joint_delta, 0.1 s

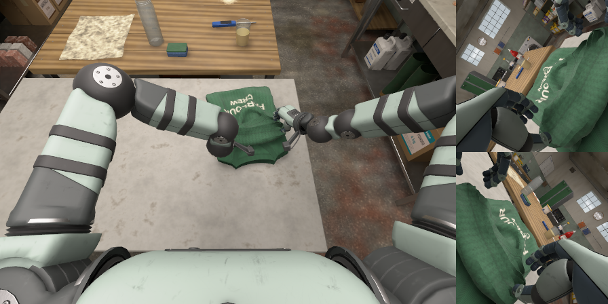R joints 115 33 18 110 -11 30 -61, 543 -183 126, 24 5 -97, 88 41 24, 33, tips 12 16 104, 17 62 105, 4 62 105, -10 63 102. L joints 97 3 59 102 65 50 3, 514 2 128, 25 5 -97, -96 11 -24, 34, tips 12 -16 104, 18 -62 105, 3 -63 105, -10 -62 102. Torso joints 828. Base. Head 0 62. Camera 119 -2 722, 47 0 -88, 0 -100 0

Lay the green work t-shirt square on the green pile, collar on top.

R530475513472580425576499t500500500i500500500m500501500r500500500 L523527519484465419444501t500500500i500500500m500500499r500500500 B500500500 E500499
